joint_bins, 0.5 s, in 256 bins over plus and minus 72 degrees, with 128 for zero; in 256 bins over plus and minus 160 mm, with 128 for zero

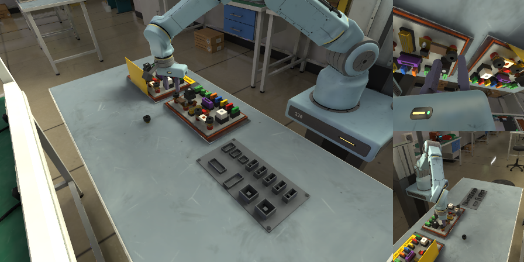R joints 27 49 -22 79 2 66 75, 532 -385 97, 0 0 -100, 56 -83 0, 33. Torso joints 490. Base. Camera 871 320 533, -41 -64 -65, -81 58 -6

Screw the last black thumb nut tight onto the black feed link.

136 130 149 120 109 129 63 117 128 128 128 128
